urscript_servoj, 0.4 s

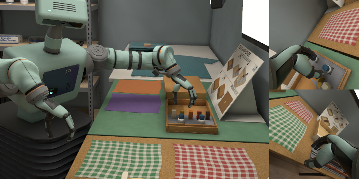R joints 36 114 -7 128 111 -59 49, 485 -300 142, 0 0 -100, 96 30 0, 44, tips 13 11 104, 20 67 105, 5 68 105. L joints 76 69 -37 115 95 -114 105, 586 236 110, -1 -3 -100, -98 -21 1, 44, tips 12 -11 105, 20 -68 105, 6 -68 105. Torso joints 106. Base. Camera 1157 -868 553, -56 77 -30, 81 59 1
servoj([0.6261, 1.9923, -0.1187, 2.2315, 1.9338, -1.0351, 0.8487]) # right
rq_move(117) # right
set_thumb([0.013, 0.011, 0.104]) # right
set_index([0.020, 0.067, 0.105]) # right
set_middle([0.005, 0.068, 0.105]) # right
servoj([1.3237, 1.2058, -0.6430, 2.0144, 1.6564, -1.9966, 1.8370]) # left
rq_move(116) # left
set_thumb([0.012, -0.011, 0.105]) # left
set_index([0.020, -0.068, 0.105]) # left
set_middle([0.006, -0.068, 0.105]) # left
set_torso([0.106])
set_base([0.000, 0.000, 0.0000])

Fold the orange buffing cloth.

servoj([0.6260, 1.9921, -0.1175, 2.2316, 1.9342, -1.0359, 0.8494]) # right
rq_move(116) # right
servoj([1.3313, 1.2080, -0.6433, 2.0134, 1.6654, -2.0020, 1.8392]) # left
rq_move(115) # left
set_base([0.000, 0.000, 0.0010])
